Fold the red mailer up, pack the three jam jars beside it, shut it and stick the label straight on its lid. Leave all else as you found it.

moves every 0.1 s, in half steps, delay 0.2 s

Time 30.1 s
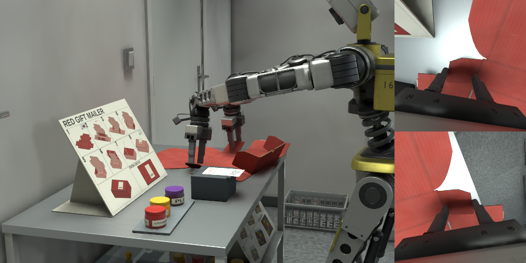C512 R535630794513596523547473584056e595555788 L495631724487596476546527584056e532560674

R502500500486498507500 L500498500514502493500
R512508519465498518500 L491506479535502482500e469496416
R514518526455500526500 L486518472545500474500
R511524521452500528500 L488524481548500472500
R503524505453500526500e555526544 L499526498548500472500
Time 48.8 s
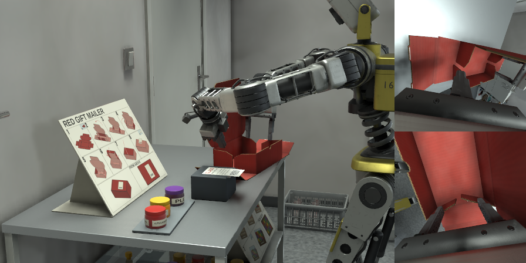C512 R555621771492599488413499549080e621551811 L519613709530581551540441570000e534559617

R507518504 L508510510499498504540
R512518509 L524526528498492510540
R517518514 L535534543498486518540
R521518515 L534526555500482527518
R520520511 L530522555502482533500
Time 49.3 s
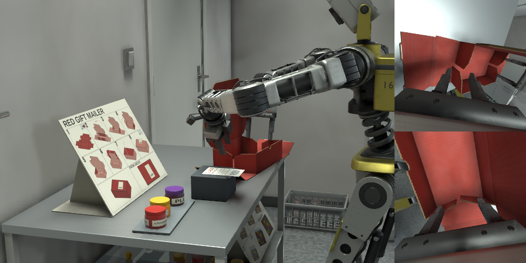C512 R556621772492599488413498549079e622551811 L522617713523583551541444572052e534560618

L527526550501482539500
L520530536496482542500
L511528523487486546500
L503526513477490546500
L501528506467492542500e487516581
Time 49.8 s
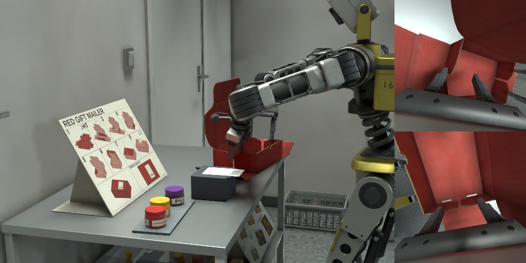C512 R558621774492599488413499549079e624551812 L530625725482585549546464581058e531565628

L498530500465494533500
L498530493470498524500
L497534487477498511500
L496536481
L495536478495498497500
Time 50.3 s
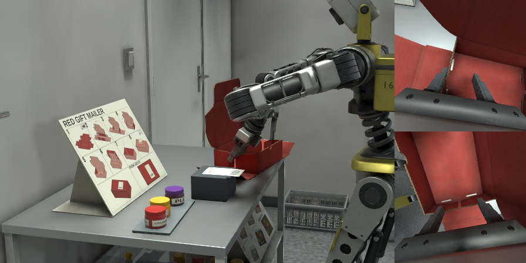C512 R558621774491599489413498549079e625551813 L529629726455585527549499587058e529568645

hold
hold
hold
hold
hold
hold
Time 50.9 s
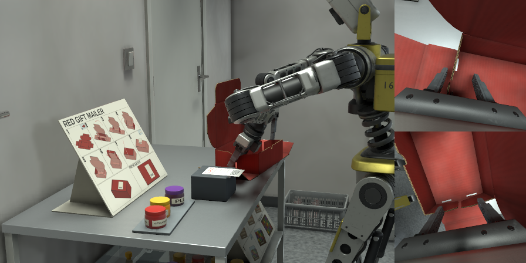C512 R558621774492599489413498549080e625551813 L528633724456586524549500587058e530569644

L496500499
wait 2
L500502502
L500502500500500500460
L497500487500496500460
L495498476500494500460
L496498483500496500482
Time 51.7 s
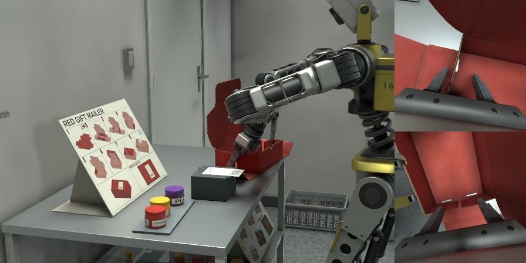C512 R558621774492599489413499549080e625551813 L528633723456586524548500588031e530569643

R504516499
R506512499
R504508501 L498500501
R503508503499504498500 L489500510500504500500
R500508508499508498500 L483500519500508500500
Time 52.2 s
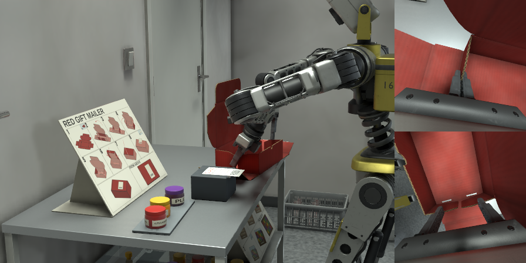C512 R558621774492599488413499549080e625551813 L528633720455586523546500589002e530569641

R499508512499508498500 L480500522500508500500
R499508512499510498500 L480500524500508500500
R498508510500510498500 L478500523500510500500e495488511
R498510510500510498500 L480502522500508500500
R499514506 L488502514500504500500
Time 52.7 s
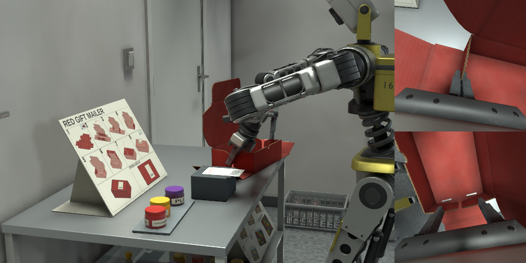C512 R558621775492599488416499554080e626551813 L523633724457586526552500586002e529568642

R501518502
hold
hold
L500502502500500500532
hold
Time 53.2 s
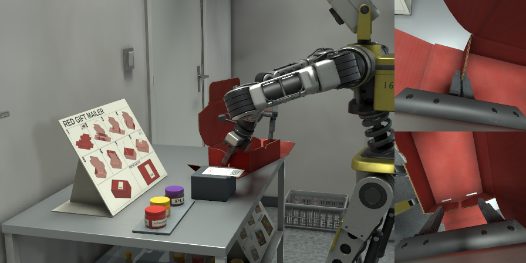C512 R557621777491599489418499557080e626551813 L521633727458586528555500583002e529567644

hold
hold
L498496500499500498500
L501470494495500488500
L502440484491500479500
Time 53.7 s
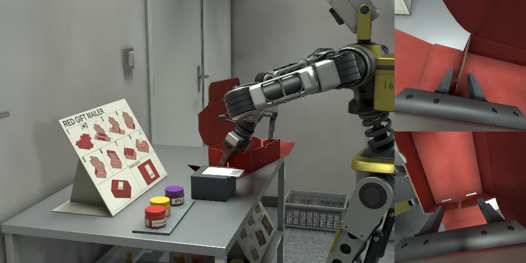C512 R557621777490599489418498557080e626551813 L521633727458586528555500583034e529567644

L496424472487502468500
L489426460487504458500
L474444444492504455500
L460466435498504456500
L455486438502502466500
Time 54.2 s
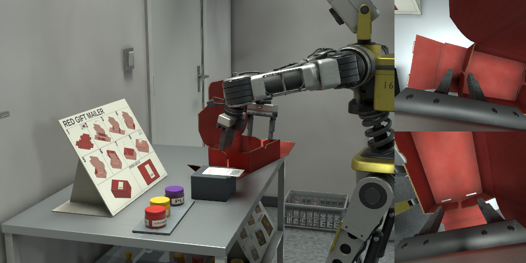C512 R557621777490599489418498557080e626551813 L519615718487597520556491583034e527556635

L459500447505502472500
L462506452504504476500e510498467
L464506454503504480500e508498477
L476504472503502488500e502498490
Le501500496
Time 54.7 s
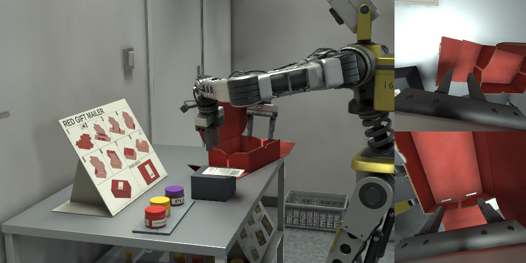C512 R557621777490599489418498557080e626551813 L508614703513596523554474580034e530555625

hold
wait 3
L500502502
hold
hold
L475526474506500493466
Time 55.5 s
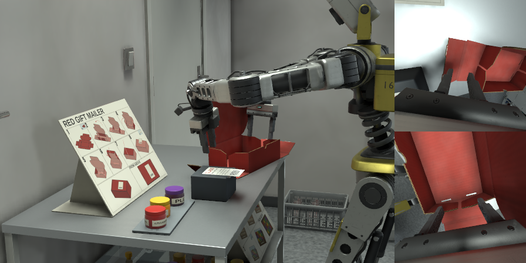C512 R557621777491599489418498557080e626551813 L507614702515596524553472580034e530555624

L453550446513502487500
L449560438518502484500
L460558453518500486500
L478556478517500490500
L494554499514500491500
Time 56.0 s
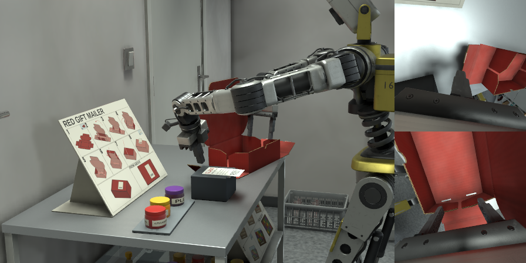C512 R557621777491599490418498557080e626551813 L499624692524591533551459576000e532559621

L502554507513500491500
L505550512513500491500
L518532529512500493500
L532510549510500494500
L539500561512500493500e499508512
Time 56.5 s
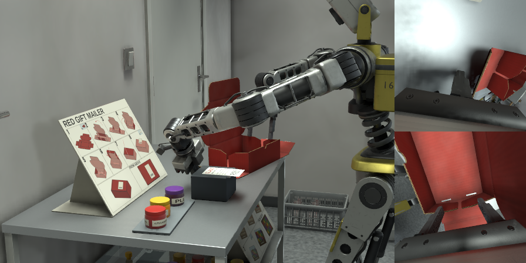C512 R557621777491599490418498557080e626551813 L499638692532584545546445569000e534568623

L535494558515500489500
L525470541
L516444527
L511428523502500500500
L514428526
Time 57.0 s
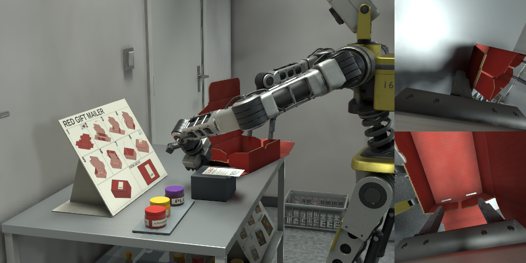C512 R557621777491599490418498557080e626551813 L507633704537577552543436564000e534570626

L523436534498498501500
L527444541493498504500
L529460544492500506500e489474512
L526474539495500505500
L515488524
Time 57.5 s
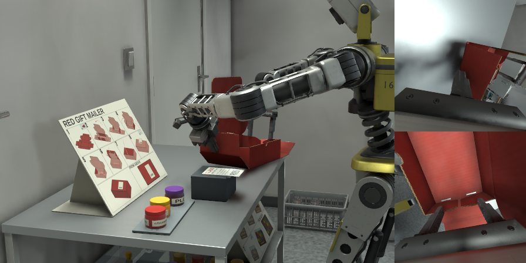C512 R557621777491599490418498558080e626551813 L514615714533580550545440566000e531562625

L504496509
L500500502500500500500
hold
hold
R499518494497498497500 L498506500
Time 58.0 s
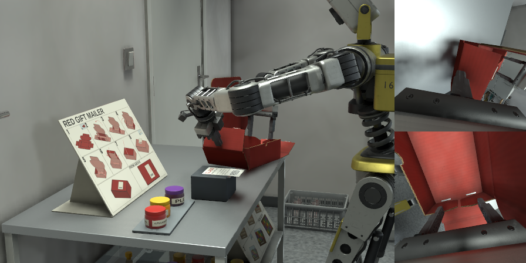C512 R557621777491599490418498558080e626551813 L516613717532581549545441567000e531561626

R496518491497496497500 L498508500
R497518489 L498510500
R496518491499496496500 L498510500
L498506500
R501518496
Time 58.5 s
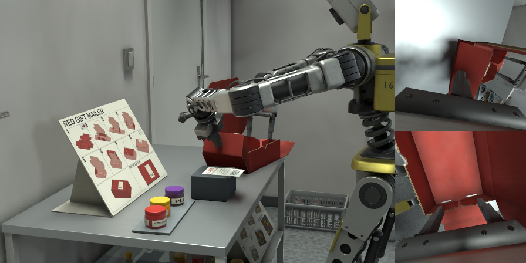C512 R556621776491599489417498556080e625551813 L516615716532581549545441567000e531561626

R502518499497498497500
hold
hold
L513514522499492512540
L527524543500486525540
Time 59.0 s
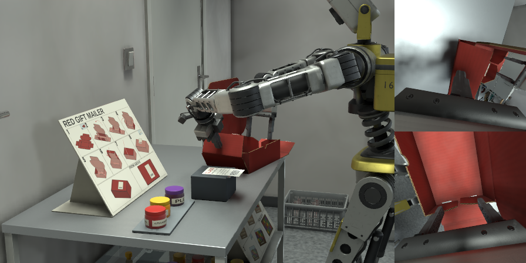C512 R556621775491599489417498555080e624551812 L516615716532581549545441567000e531562626

L534528554503482530540
L533526553505482532518
L529532544501482537500
L521536534496484544500
R502518500 L513534522487488546500
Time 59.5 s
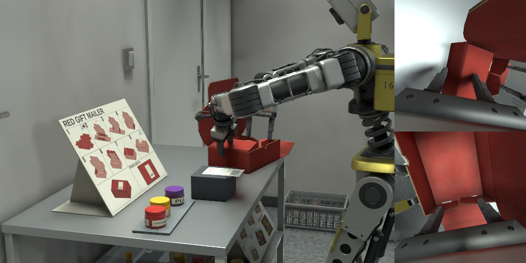C512 R556621775491599489416498555080e624551812 L523621728500584554549453574058e530563628

L505530512478490548500
R503518503 L501530504467494543497e491510574
R505518503e498500500 L498536501461496534509e493506581
R505518505 L491538494473498520500e498506551
R507518506 L485536484486500509500e503510513
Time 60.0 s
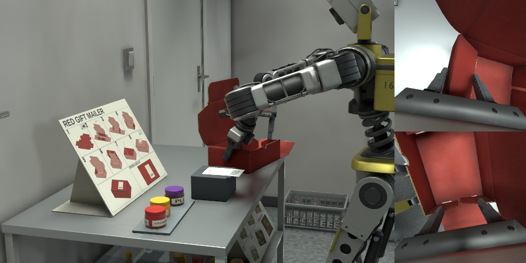C512 R556621775491599489416498555080e624551812 L526629731462586533555492583058e529566644

R505518505 L487522485e503508497
L492510490e501502496
hold
hold
hold
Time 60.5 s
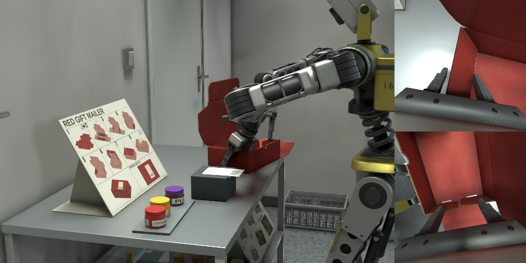C512 R556621776491599489416498555080e625551813 L524634729458586529555499583058e529568646

hold
R503518503499502496490 L491500487498500500460
L484500480498500500460
L484500482498500501462
L496500499502502500500
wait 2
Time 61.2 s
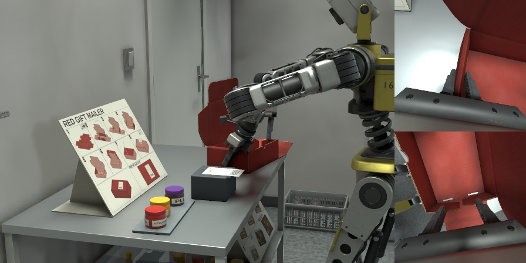C512 R557621776492599488417499555070e625551813 L522634726458587527555500584016e529567643

hold
hold
hold
hold
hold
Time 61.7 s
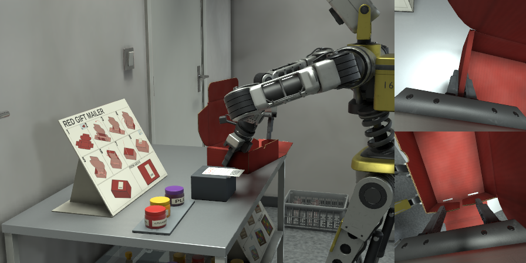C512 R557621776492599489417499555070e625551813 L521634725458587527554500584009e529567643

hold
hold
hold
hold
hold
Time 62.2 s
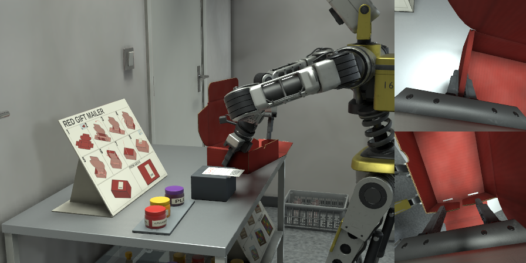C512 R557621776492599489417499555070e625551813 L521634725458587527554500584009e529567643

R504516501500500498508
hold
hold
R502516500
hold
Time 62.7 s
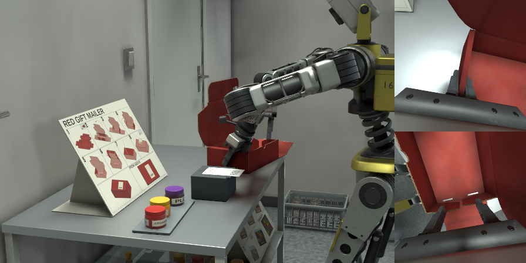C512 R557621776492599489417499556070e625551813 L521634725458587527554500584008e529567643

hold
hold
L501508502500500500500
L498520500500498500500
L496526499
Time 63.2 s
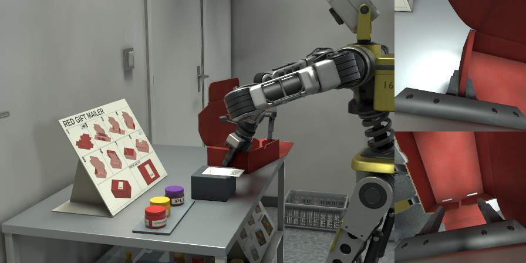C512 R557621776492599489417499556078e624551812 L522634725458587527555500584008e529567643

L496534499
L498538500
L499542498
L499542498
L499542498
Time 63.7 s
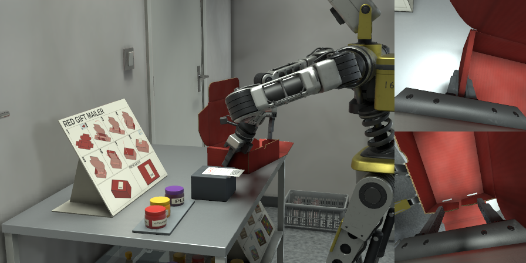C512 R557621776491599489417499556078e624551812 L521634725457586528554500584009e529568643

hold
hold
L499540498499500498523
hold
hold
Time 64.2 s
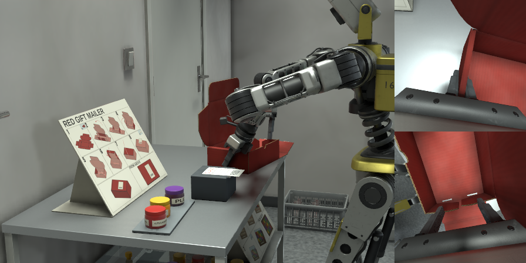C512 R557621776491599489417499556077e624551812 L522635725457586528554500584009e530568643

hold
L495534497497498503500
L489532493487498511500
L488532489479498518500
L489530493486498515500
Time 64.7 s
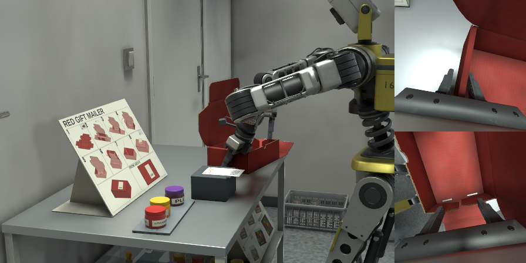C512 R557621776491599489417499556077e624551812 L522636725458588524555503584032e529568644

hold
L491532496496496509500
R502512499499498498500 L493530496498496508500
R499490496 L496522501510496500500e502506490
R498472493499496498500 L497514505518494494500
R495474495 L495512503513496499500
